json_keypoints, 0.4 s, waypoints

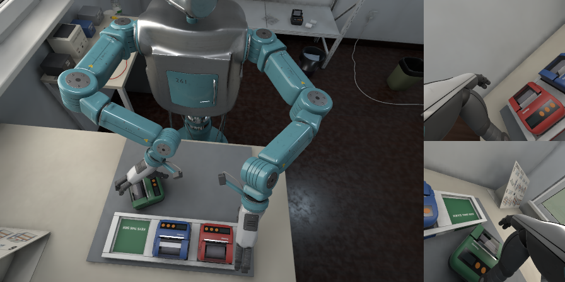R 534 -126 91, 2 -4 -100, 45 -89 4, 96, tips 15 -31 112, 21 123 113, 4 124 114. L 689 193 164, 4 -1 -100, -100 2 -4, 96, tips 15 28 113, 21 -122 113, 4 -122 115. Base. Camera 789 97 830, -52 0 -85, -7 100 4
{"right": {"points": [532.0, -120.9, 210.7, 508.0, -73.8, 88.3, 560.1, -177.4, 93.3], "thumb": [15.0, -30.6, 111.8], "index": [21.1, 123.2, 112.7], "middle": [4.0, 124.3, 113.6]}, "left": {"points": [683.8, 194.8, 283.5, 630.7, 194.3, 161.2, 746.6, 192.3, 166.0], "thumb": [14.8, 28.5, 113.2], "index": [21.2, -122.2, 113.5], "middle": [4.1, -122.3, 114.9]}, "base": [0.0, 0.0, 0.000]}

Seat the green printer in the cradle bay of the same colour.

{"right": {"points": [531.8, -121.7, 167.7, 508.0, -73.6, 45.7, 560.1, -177.1, 49.9], "thumb": [15.0, -25.7, 115.0], "index": [21.1, 115.0, 118.7], "middle": [4.0, 115.5, 120.6]}, "left": {"points": [684.0, 194.7, 283.2, 630.9, 194.2, 161.0, 746.8, 192.2, 165.7], "thumb": [15.0, 28.4, 113.3], "index": [21.3, -122.0, 113.6], "middle": [4.2, -122.9, 114.8]}, "base": [-0.1, 0.1, 0.000]}
